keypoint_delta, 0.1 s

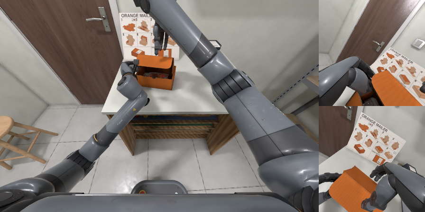R -9 222 538, -12 98 -15, 9 16 98, 67, tips 17 5 124, 27 88 125, 6 88 125, -16 88 121. L -117 307 538, 44 30 85, 88 6 -48, 0, tips 19 -40 122, 24 -57 125, 6 -55 125, -13 -54 120. Base. Head 0 50. Camera 1226, 0 77 64, 100 0 0

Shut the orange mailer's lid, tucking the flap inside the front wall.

R467506507521499491515502501t500500500i500501500m500500500r500500500 L500501501500500499500500500t502489496i499507498m500505498r500500500 B500500500 E499500
